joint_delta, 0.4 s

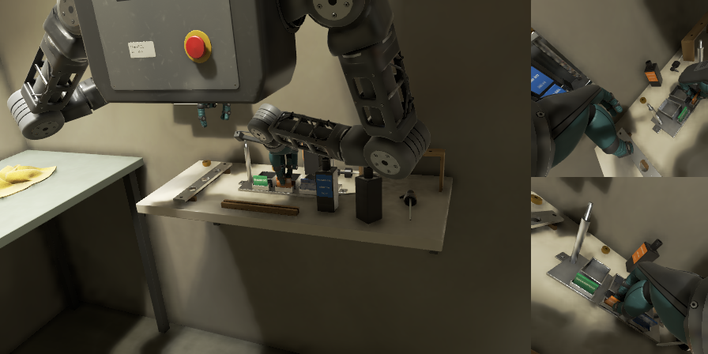R joints 20 17 -70 104 -10 -83 72, 391 30 45, 0 -1 -100, 100 0 0, 0, tips 15 40 124, 21 53 126, 5 53 124, -10 41 57. L joints -6 51 -10 136 36 -71 22, 416 240 208, 1 1 -100, -94 33 0, 62, tips 15 -9 125, 23 -86 125, 6 -86 125, -10 -40 66. Torso joints 623. Base. Camera -695 -448 545, 83 41 -38, 40 -91 -10

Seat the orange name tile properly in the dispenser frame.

R503498504493505503496501t503523490i499484493m500490495r500502498 L500500500500500500500499t500500500i500500500m500500500r500499500 B500500500
